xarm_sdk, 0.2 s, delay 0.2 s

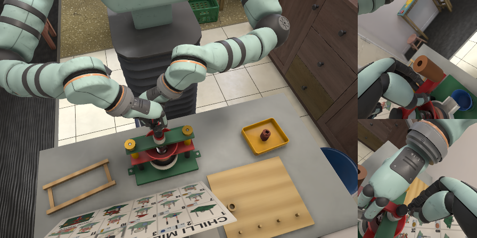R 467 -86 258, 1 0 -100, 28 96 1, 0, tips 12 35 104, 18 41 105, 4 43 104. L 401 -80 212, 0 0 -100, 6 100 0, 14, tips 13 -25 104, 18 -51 105, 3 -50 105. Base. Camera 754 -83 734, -52 11 -85, 25 97 -3
right.set_servo_cartesian([467.1, -85.8, 257.7, 179.7, 0.3, 164.0])
right.set_gripper_position(0)
right.move_thumb(11.6, 35.2, 103.5)
right.move_index(17.6, 41.3, 105.2)
right.move_middle(3.9, 43.2, 104.1)
left.set_servo_cartesian([401.3, -80.2, 212.1, -179.8, 0.2, 176.8])
left.set_gripper_position(143)
left.move_thumb(13.1, -24.6, 104.4)
left.move_index(17.7, -51.1, 104.7)
left.move_middle(3.1, -50.4, 104.6)
base.move(0.0, 0.0, 0.0)

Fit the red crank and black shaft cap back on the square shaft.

right.set_servo_cartesian([468.0, -154.8, 270.5, 180.2, -0.1, 159.7])
right.set_gripper_position(418)
right.move_thumb(12.6, 13.2, 104.5)
right.move_index(17.5, 64.9, 105.9)
right.move_middle(3.7, 65.7, 105.2)
left.set_servo_cartesian([400.7, -80.6, 212.4, -179.9, 0.3, 176.8])
left.set_gripper_position(207)
left.move_thumb(13.0, -22.0, 104.4)
left.move_index(17.7, -53.8, 104.7)
left.move_middle(2.8, -53.1, 104.7)
base.move(0.1, 0.2, 0.0)
